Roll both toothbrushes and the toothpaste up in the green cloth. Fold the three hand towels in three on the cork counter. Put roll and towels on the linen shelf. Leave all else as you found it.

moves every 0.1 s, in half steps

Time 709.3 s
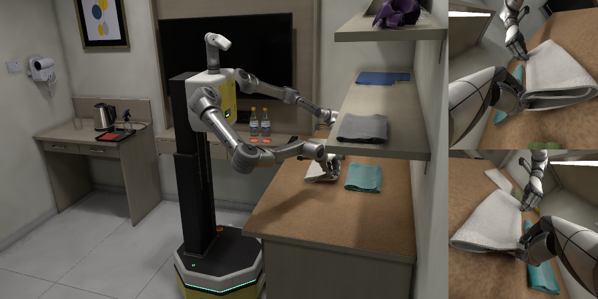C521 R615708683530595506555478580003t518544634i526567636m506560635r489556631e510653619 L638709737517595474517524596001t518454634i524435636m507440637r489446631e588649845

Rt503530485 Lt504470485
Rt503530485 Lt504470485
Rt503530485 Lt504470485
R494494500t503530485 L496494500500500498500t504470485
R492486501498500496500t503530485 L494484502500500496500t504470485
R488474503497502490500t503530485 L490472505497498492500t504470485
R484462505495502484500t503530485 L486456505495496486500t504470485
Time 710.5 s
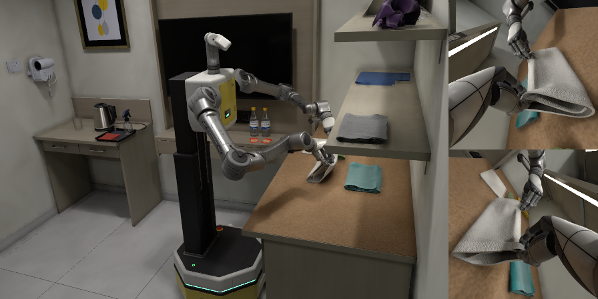C521 R610692685549587498553472580003t518544634i526567636m506560635r489556631e500659617 L634691739537587468518527595001t518454634i524435636m507440637r489446631e583646856

R480458505495504482500t503530485 L481452507491498483500t504470485
R482458505495504482500t503530485 L479456508491496483500t504470485
R482458507495504482500t503530485 L477458510491496483500t504470485
R482458505495504482500t503530485 L477456510491496485500t504470485
R482456505497502482500t503530485 L479454508491496487500t504470485
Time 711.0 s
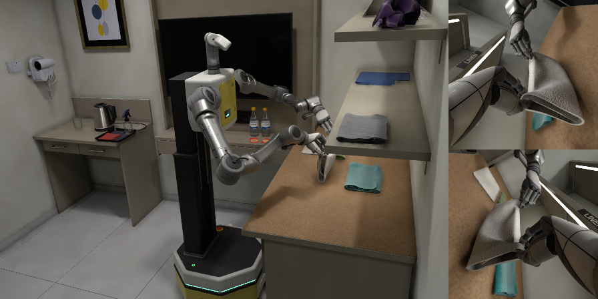C521 R606681686562578492551468580003t518544634i526567636m506560635r489556631e494664619 L629679741549578462519532593000t518454634i524435636m507440637r489446631e575650862

R482456505497502484500t503529485 L481452507493496488500t504470485
R484450505497504486500t503529485 L482448505493496488500t504470485
R484444505497504488500t503529485 L482444505493496488500t504470485
R484440505499504488500t503529485 L482442505493496488500t504470485
R484440505499504488500t503529486 L484442507493498490500t504470485
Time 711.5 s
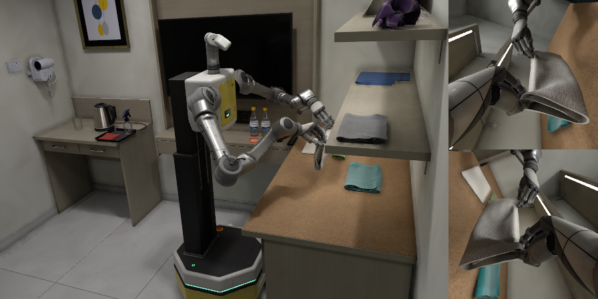C521 R603668687570571489550463579002t518545633i526567636m506560635r489556631e492666619 L625665742558571460519536591000t518454634i524435636m507440637r489446631e571653865

R484446505499502488500t503529486 L484446505493498490500t504470485
R488454505497502490500t503529486 L486454503493498492500t504470485
R492468503498502494500t503529486 L490466503496498494500t504470485
R494480500t503529486 L494480502t504470485
Rt503529485 Lt504470485
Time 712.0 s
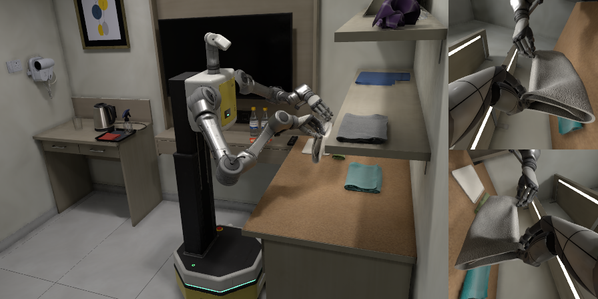C521 R601659688574566487548461579002t518544633i526567636m506560635r489556631e493666619 L624656743562566458520538590000t518454634i524435636m507440637r489446631e570652867

Rt503529485 Lt504470485
Rt503529486 Lt504470485
Rt503529486 Lt504470485
Rt503529486 Lt504470485
Rt503529486 Lt504470485
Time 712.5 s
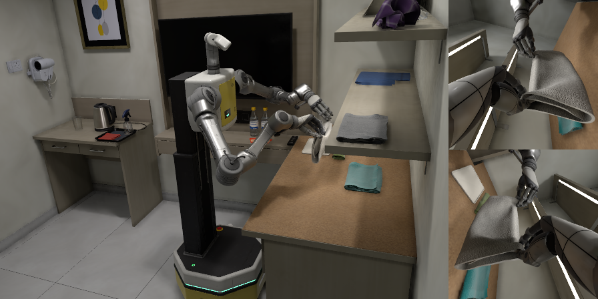C521 R601659688574566487548461579002t518544633i526567636m506560635r489556631e493665619 L623656743562566458520539590000t518454634i524435636m507440637r489446631e570652867

Rt503529485 Lt504470485
Rt503529485 Lt504470485
Rt503529486 Lt504470485
Rt503529486 Lt504470485
Rt503529486 Lt504470485
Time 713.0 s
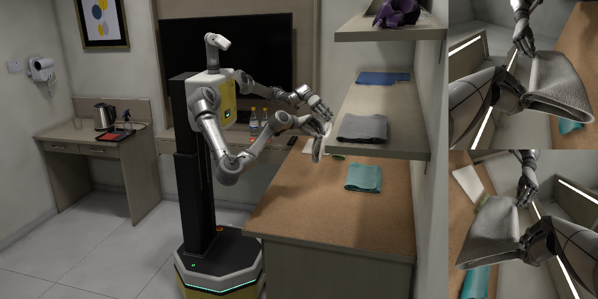C521 R601659688574567487548461579002t518544633i526567636m506560635r489556631e493666619 L623656743562566458520539590000t518454634i524435636m507440637r489446631e570652867

Rt503529486 Lt504470485
Rt503529485 Lt504470485
Rt503529485 Lt504470485
Rt503529486 L498496500t504470485
R496492500500500498500t503529486 L498490500t504470485
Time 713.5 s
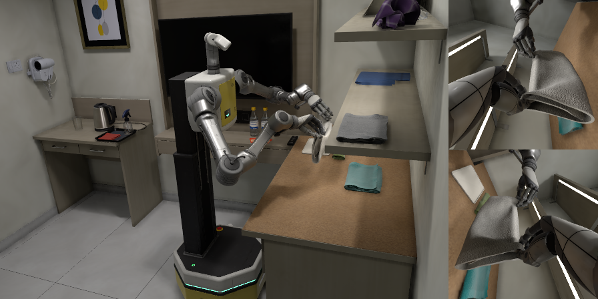C521 R601659688574567487548461579002t518544633i526567636m506560635r489556631e493666619 L624656743562566458520539590000t518454634i524435636m507440637r489446631e570652867

R496484500t503529486 L496484500500500498500t504470485
R496470500500500496500t503529486 L496470500498500498500t504470485
R496458500500502496500t503529485 L494458500498498496500t504470485
R494446500500502496500t503529485 L494446500498498496500t503470485
R494436500500500496500t503529486 L494438502498498496500t503470485
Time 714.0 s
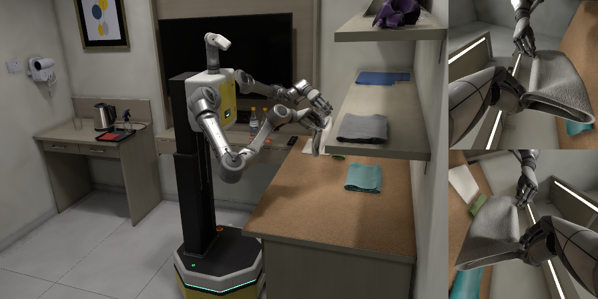C521 R601649689575564487548460578002t518544633i526566636m506560635r489556631e496662618 L623647743564564457520539590000t518454634i524435636m507440637r489446631e572649867

R494430500500500494500t503529486 L494428502498500496500t503470485
R494428500t503529486 L494426500498500494500t503470485
R494426502498502494500t503529486 L494426500t503470485
R494428500t503529486 L494428500498500496500t503470485
R496434500t503529485 L496432500t503470485
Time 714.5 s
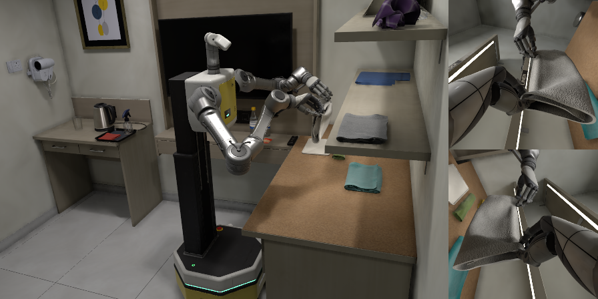C521 R600633689578561485547459578002t518544633i526566636m506560636r489556631e503652615 L622630743566562456521540589000t518454634i524435636m507440637r489446631e577638867

R496438500500500498500t503529485 L496436500t503470485
R500442502t503529486 L500440502t503470485
R502444504t503529486 L502440506t503470485
R509442507t503529486 L509440509t503470485
R511440511t503529486 L511438513t503470485e506456504
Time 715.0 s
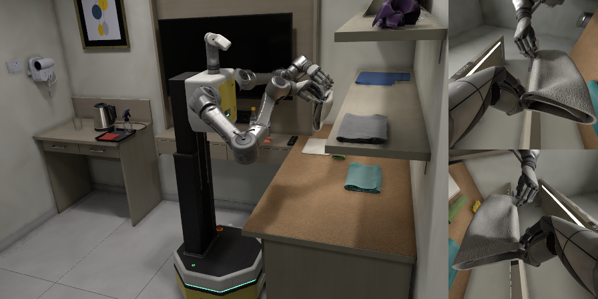C521 R601618690578561485547459578002t518544633i526566636m506560636r489556631e510640613 L623615744566561456522540589000t518454634i524435636m507440637r489446631e580625868

R515440515t503529486 L515440515t503470485e504458504
R517440519t503529486 L517440517t503470485e500448506
R521442518t503529486 L521440518t503470485
R522444520t503529486 L524442520t503470485
R524448520t503529486 L524446520t503470485
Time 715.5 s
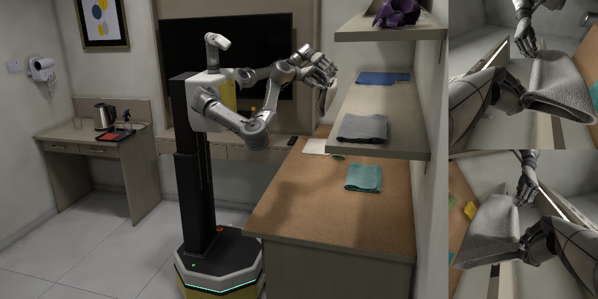C521 R608602695578561485547459578002t518544633i526566636m506560636r489556631e521628616 L630599749566561456522540589000t518454634i524435636m507440637r489446631e579612870

R524450522t503529486 L524450520t503470485
R526456520t503529486 L526456522t503470485
R526462520t503529486 L526460520t503470485
R523470518t503529486 L525468518t503470485
R523476518t503529486 L523474518t503470485
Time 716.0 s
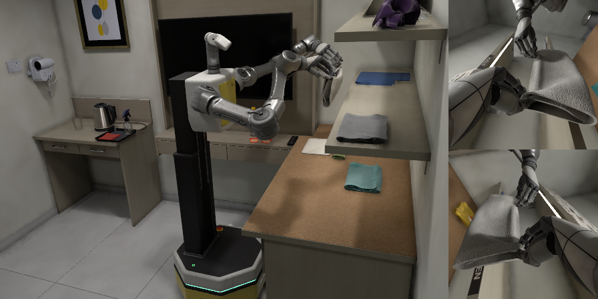C521 R614593700578561485547459578002t518544633i526566636m506560636r489556631e530619622 L637590754566561456522541589000t518454634i524435636m507440637r489446631e578604871

R525480516t503529486 L525480518t503470485
R527482518t503529486 L529482518t503470485
R532484520t503529486 L534484520t503470485
R536486521t503529486 L536484521t503470485
R538486521t503529486 L538486521t503470485
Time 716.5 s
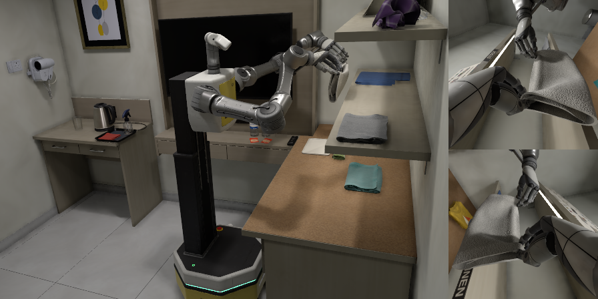C521 R624589706578561485547459578002t518544633i526566636m506560636r489556631e538615628 L646585760566561456522541589000t518454634i524435636m507440637r489446631e579603871

R538486521t503529486 L538486521t503470485
R535488517t503529486 L536486519500498498500t503470485
R533488516t503529486 L533486518t503470485
R529490514t503529486 L529490516t503470485
R523490514t503529486 L525492512500500500500t503470485
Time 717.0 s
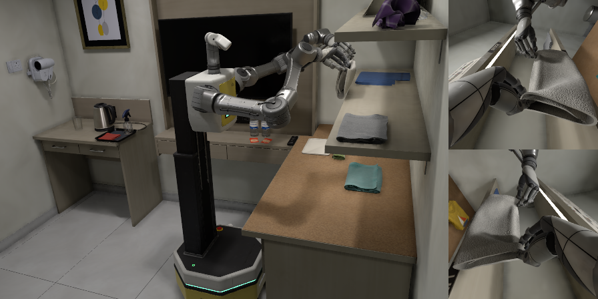C521 R634587711578561485547459578002t518544633i526566636m506560636r489556631e544612635 L656583765566561456521541589000t518454634i524435636m507440637r489446631e581604868

R515494509t503529486 L517492509t503470485
R508496505t503529486 L508494505t503470485
R502496500t503529486 L502496502t503470485
R498496498t503529486 Lt503470485
Rt503529486 Lt503470485
Rt503529486 Lt503470485
